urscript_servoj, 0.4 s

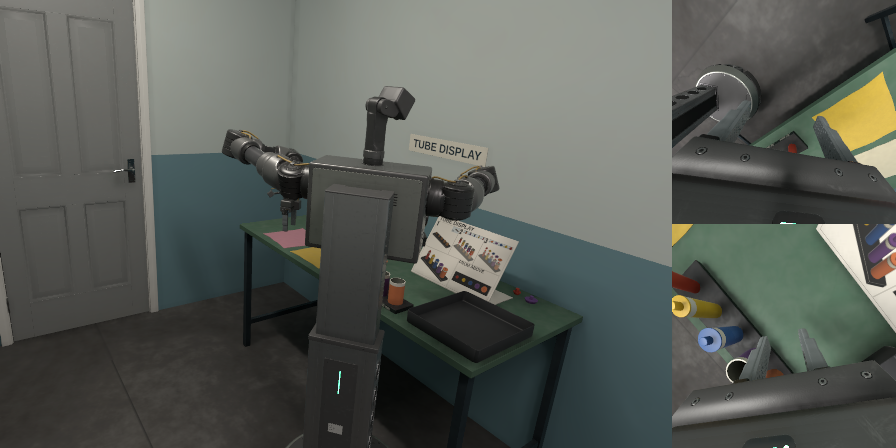R joints 93 19 -113 124 -66 -30 -13, 460 -105 966, 32 14 -94, 41 -91 0, 40. L joints 110 59 -119 120 -75 4 59, 431 401 1032, 0 0 -100, 100 1 0, 88. Torso joints 828. Base. Camera -1347 -240 1636, 93 23 -30, 26 -96 7
servoj([1.6189, 0.3305, -1.9660, 2.1584, -1.1440, -0.5215, -0.2326]) # right
rq_move(161) # right
servoj([1.9256, 1.0323, -2.0748, 2.0864, -1.3103, 0.0618, 1.0221]) # left
rq_move(50) # left
set_torso([0.828])
set_base([0.000, 0.000, 0.0000])

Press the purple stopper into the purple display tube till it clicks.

servoj([1.6265, 0.5918, -2.0004, 2.1590, -1.0694, -0.4807, -0.4439]) # right
servoj([1.9251, 1.0332, -2.0751, 2.0867, -1.3102, 0.0609, 1.0215]) # left
